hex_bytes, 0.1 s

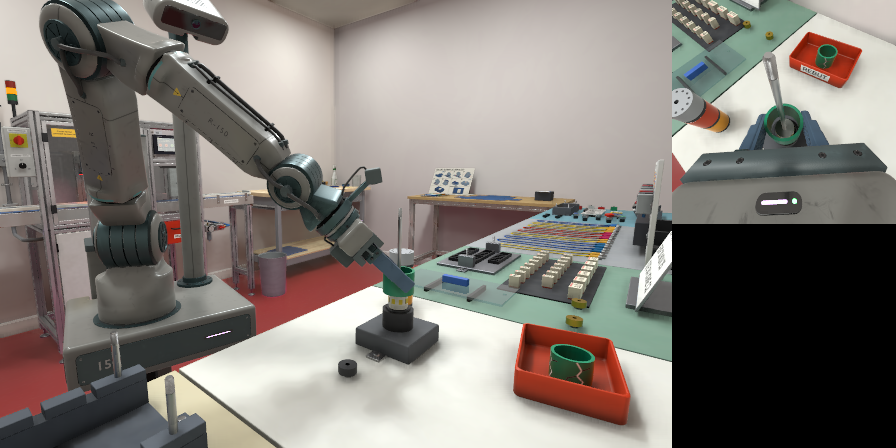R 101 174 555, 72 69 5, 7 -1 -100, 48. Camera 286, 0 16 99, 100 1 0

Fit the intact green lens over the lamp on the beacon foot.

7C27FE8418008008009DE
